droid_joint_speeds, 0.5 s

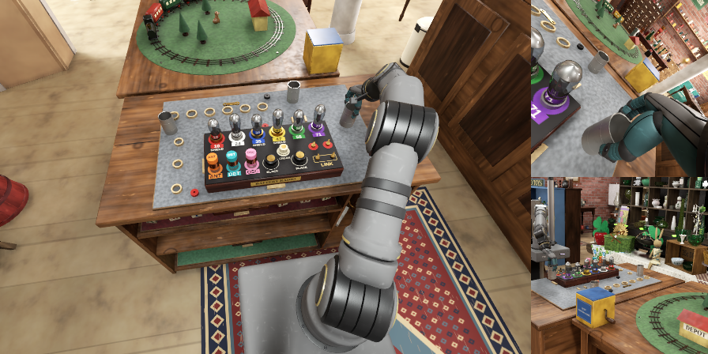R joints 27 50 -3 65 33 35 -50, 622 -231 138, 0 0 -100, 100 0 0, 42, tips 13 12 105, 18 66 105, 3 66 105. Torso joints 520. Base. Head -9 56. Camera 10 147 725, 55 -8 -83, -15 -99 0

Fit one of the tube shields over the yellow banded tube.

[-0.34, -0.39, -0.14, 0.12, -0.21, 0.17, 0.45, 0.66, 0.000, 0.000, 0.000, 0.000, 0.000, 0.000, 0.000, 0.000, 0.000, 0.000, 0.000, 0.000, 0.000, 0.00, 0.00]
